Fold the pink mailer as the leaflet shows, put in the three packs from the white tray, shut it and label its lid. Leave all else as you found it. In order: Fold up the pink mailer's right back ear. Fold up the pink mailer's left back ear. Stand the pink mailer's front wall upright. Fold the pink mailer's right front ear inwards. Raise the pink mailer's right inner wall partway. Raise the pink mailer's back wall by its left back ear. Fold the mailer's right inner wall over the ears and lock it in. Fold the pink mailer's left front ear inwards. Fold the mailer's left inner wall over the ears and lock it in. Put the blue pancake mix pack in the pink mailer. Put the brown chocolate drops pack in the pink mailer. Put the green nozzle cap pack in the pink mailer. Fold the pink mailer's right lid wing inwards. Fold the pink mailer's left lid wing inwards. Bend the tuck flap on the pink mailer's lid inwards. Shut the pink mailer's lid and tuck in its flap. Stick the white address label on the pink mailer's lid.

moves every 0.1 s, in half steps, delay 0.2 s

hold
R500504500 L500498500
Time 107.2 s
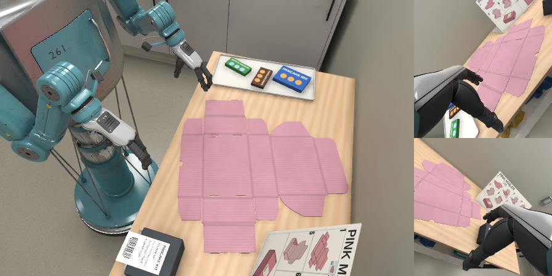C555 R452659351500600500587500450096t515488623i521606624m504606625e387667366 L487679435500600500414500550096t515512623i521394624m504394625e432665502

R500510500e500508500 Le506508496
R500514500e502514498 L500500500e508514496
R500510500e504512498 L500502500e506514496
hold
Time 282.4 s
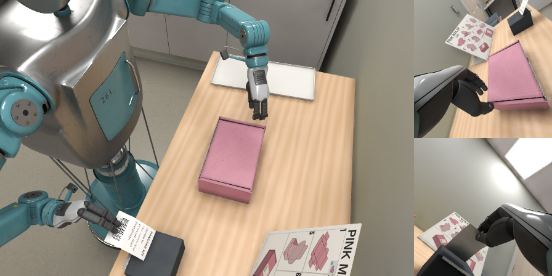C555 R450676314588539471537408488000t515541624i521552625m504553625e381635277 L537678401502600499476501597030t515475624i521430625m504431625e503646488

R585506575
R583496577
R579486575502500498500 L500500500
R577480575e579568541
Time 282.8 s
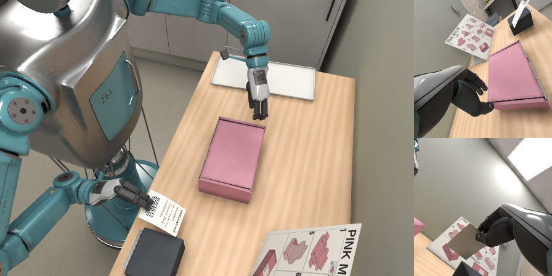C555 R468677329588538471536407488000t515541624i521552625m504553625e396654282 L537678401502600499476501597030t515475624i521430625m504431625e503646488

R577482573502498498500e584560547
R577490573e582554553
R578496571e578548561
R580498571502500498500e578542567
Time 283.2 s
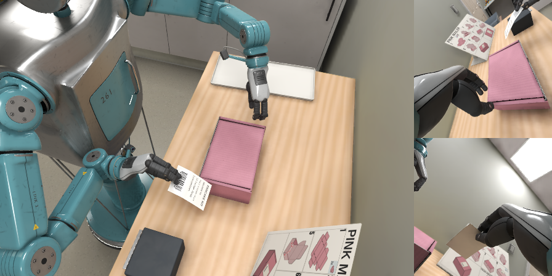C555 R484674345589537472534407486000t515541624i521552625m504553625e413668292 L537678401502600499476501597030t515475624i521430625m504431625e503646488

R580500571m501495498e576534569
R580500571e572526571
R580500571502498500500e565518572
R576502569502498498500e559514572
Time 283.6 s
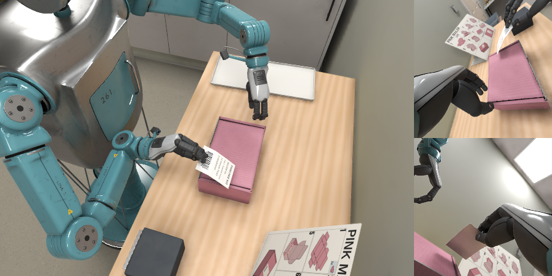C555 R499674358589536472533407486000t515541624i521552625m504552625e426674303 L537678401502600499476501597030t515475624i521430625m504431625e503646488

R560516554e540510559
R537532535e521510543
R511540518502500500500e501510524
R494542508
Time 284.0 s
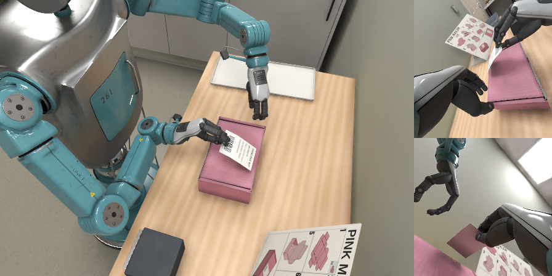C555 R514676372589535472532407485000t515541624i521552625m505552625e438678320 L537678401502600499476501597030t515475624i521430625m504431625e503646488

R486538504
R482536503
R480534505
R482530505
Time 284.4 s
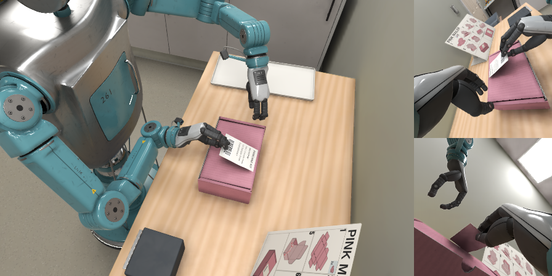C555 R513684373589536472532407484000t515541624i521552625m505552625e437680322 L537678401502600499476501597030t515475624i521430625m504431625e503646488

R488518502
R496506500
hold
hold
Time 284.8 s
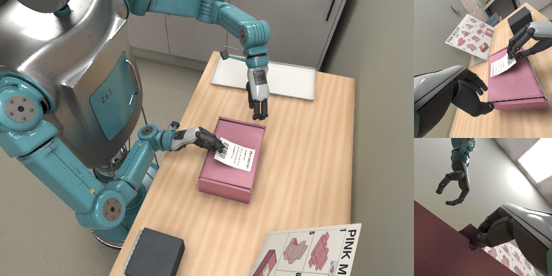C555 R509689374589536472532407484000t515541624i521552625m505552625e434682323 L537678401502600499476501597030t515475624i521430625m504431625e503646488

R496500500500498500500 L489508464498512500500
R492500500500496500500 L481514425498522500500
L477518407500528500500
L477516409500528500500
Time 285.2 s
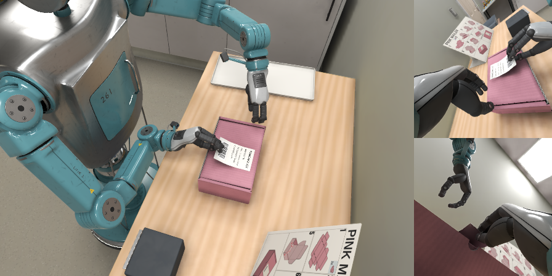C555 R509689374590536474533407485000t515541624i521552625m505552625e433682322 L535679393502600498484502599030t515475624i521430625m504431625e504647482

L475516411498528500500
L477518415498526500500
L482526431498520498500
L488532454498514498500
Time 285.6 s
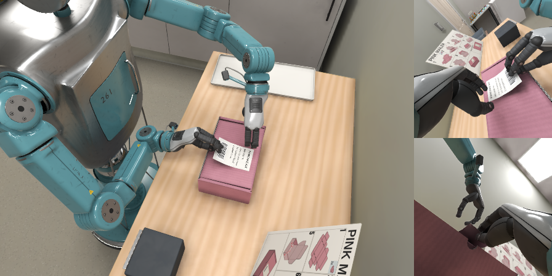C555 R508689374590536474533407485000t515541624i521552625m505552625e433682322 L530683374501600498505502600030t515475624i521430625m504431625e506648464

L493536478
L498536494e496508496
L500536500500500500500
L502530500
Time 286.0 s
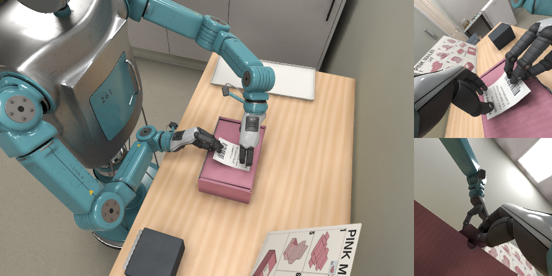C555 R508689374590536474533407485000t515541624i521552625m505552625e433682322 L528690368501600497511503599030t515475624i521430625m504431625e505651458

Rm500494497 L498524502
L500524502t499500501
hold
hold
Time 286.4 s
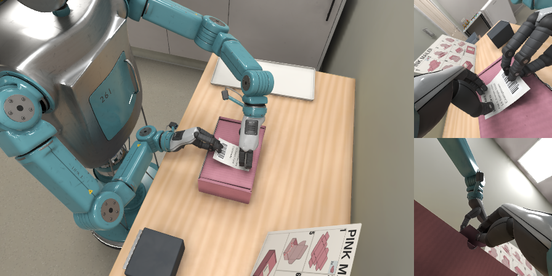C555 R508689374590536474533407485000t515541624i521551625m505552625e433682322 L528692368502600497511503599030t515476624i521430625m504431625e505651458

hold
Rt500505498i500497498m500497498
R500498500t501500500i500499500m500499500
Rt500499500i500501500m500501500 Lt499499501
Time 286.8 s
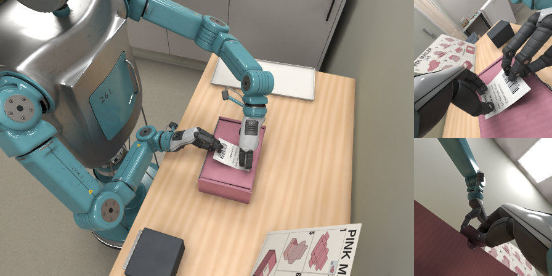C555 R508689374590536474533407485000t515541624i521551625m504552625e433682322 L528692368502600498511502599030t516476624i521430625m504431625e505651457

R502496500t500499500i500502500m500502500
Rt500498500i500503500m500503500
R502498498i500504500m500504500
R502498498t500493500i500508501m500507500 Lt498499500
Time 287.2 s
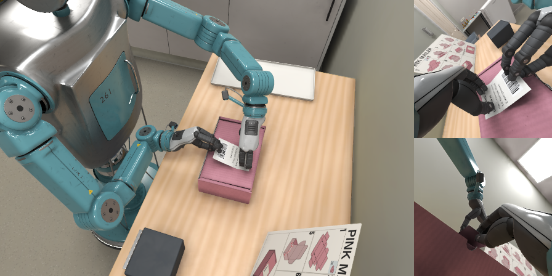C555 R508688374590535474533407485000t515538624i521552625m504554625e433682322 L528691368502600498511502599030t516476625i521430625m504431625e505651457

Rt501493500
R502498500t500493499
R500500500t501495500i500502500
R498500500
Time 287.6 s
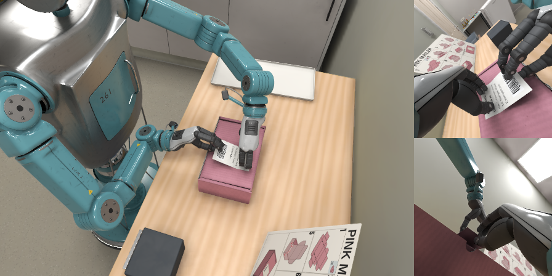C555 R508688374590536474533407485015t515530624i521561626m504561625e433682322 L528691368502600498511502599030t515476625i521430625m504431625e505651457

R496500502
R496500502t500501500
R496500502t500503499
R494500502t500504499
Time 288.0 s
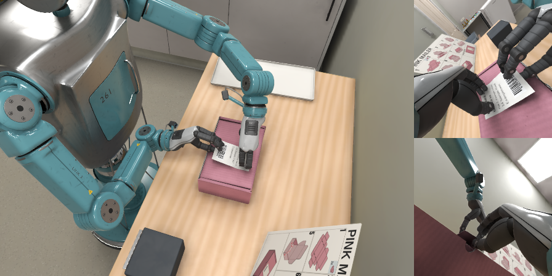C555 R508687374590535474532407485019t516527625i521561626m504561625e433682322 L528691368502600498511502599030t515476625i521430625m504431625e505651457

R494500502t500504499
R492500502t499504499
R490500502t499504499e502500498
R486500504t499504499
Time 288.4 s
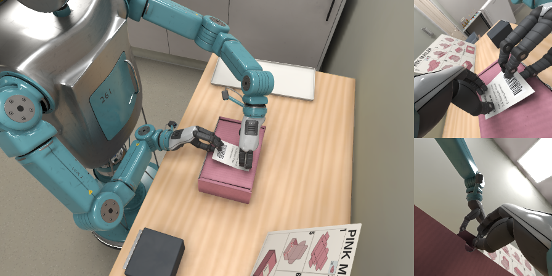C555 R507687374590535474532407485017t516529624i521561626m504561625e433682322 L528691368502600498511502599030t516476625i521430625m504431625e505651457

R480498505t499505499
R470498509t499504499 Lt497499499
R472500507t500501500
R484502503t500500501
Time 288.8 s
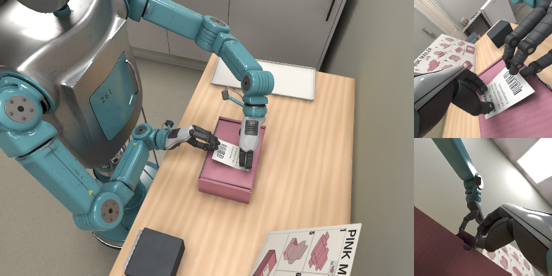C555 R503687375590535474532407485013t515533624i521561626m504561625e432683322 L528692368502600498511502599030t515476624i521430625m504431625e505651457

Lt499499500
R502502500 Lt500494500i500503500m500501500
Lt501488498i500507499m500503499
Lt502482496i499510498m500505499
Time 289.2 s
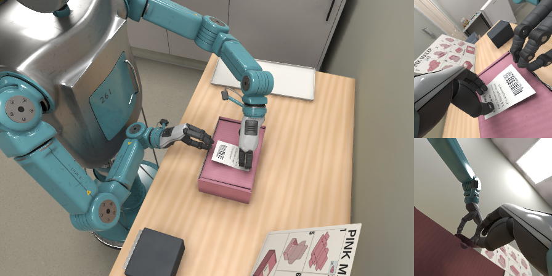C555 R501687376590535474532407485014t515533625i521561626m504561625e431684322 L528692368502600497511503599030t515476624i521431625m504431625e505651458

Lt501484496
Lt501493499i500504499m500501500
R504502498 Lt500501501i500498501
Lt499503502
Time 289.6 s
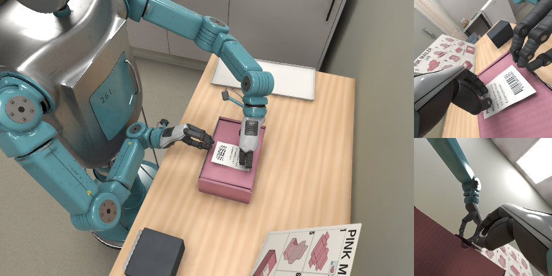C555 R501687376590536474533407485013t515533625i521561626m504561625e431684322 L528692368502600497511503599013t516465621i520439623m504435624e505651458

Lt499505502i500496501m500499501
Lt499506502i500495501
Lt499507502m500499501
Lt499508502i500496501m500498501
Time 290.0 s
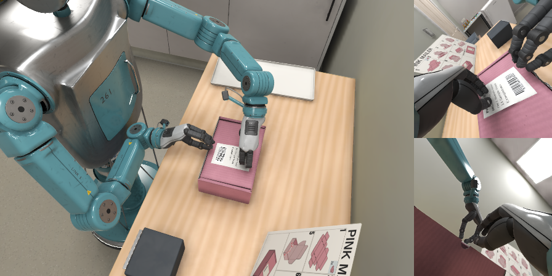C555 R501687376590536474533407485013t515533625i521561626m504561625e431684322 L528692368502600497511503599013t516465622i521437624m504435624e505651458

R495500484500498502500 L498512502i501496501
R481496459500496504500 L498500504t499508502
R470494439498496506500e474476431 L490490506
R466492435498496506500e471468427 L474484509t500508502i500497501m500497501
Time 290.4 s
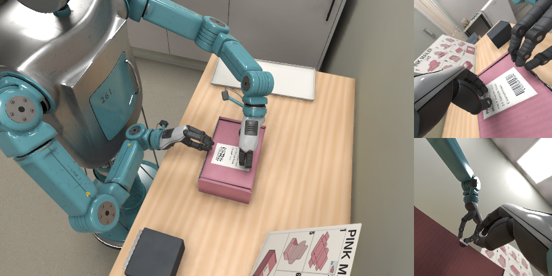C555 R500687372590537475534407485013t515533625i521561626m504561625e429682317 L528692368501600497511503599018t516467622i521434625m504434625e505651458

R466492435500496506500e464464429 L462488513t500505501
R466494435500496506500e458462430 L460504513m500498500
R466494433500496508500e456458432 L468516509i500499500
R466494433500496506500e454454434 L484524505m500499500
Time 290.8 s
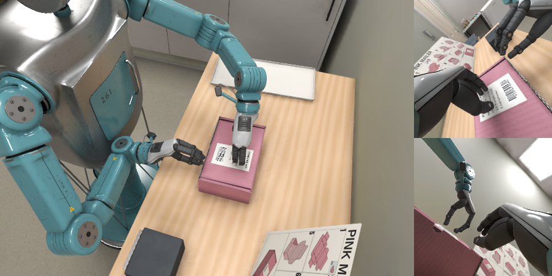C555 R492686358589541478539409487013t515533625i521561626m504561625e422675302 L521690370502600497511503599029t515475624i521431625m504432625e505652463

R466494435498496506500 L494522502
R468494435498494506500
R468494433500494506500 L500512502
R468494433500496506500 L500502502
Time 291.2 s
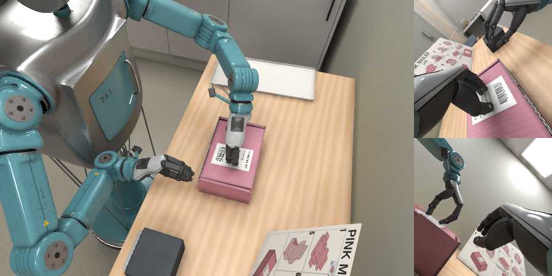C555 R485684345587545481544411490013t515533625i521561626m504561625e411664289 L519692371502600497511503599030t514476624i521431625m504431625e504653464

R476496449500498506500 L490492504t502500500
R489498476 L474484507
L464488511
R500500500 L460504513
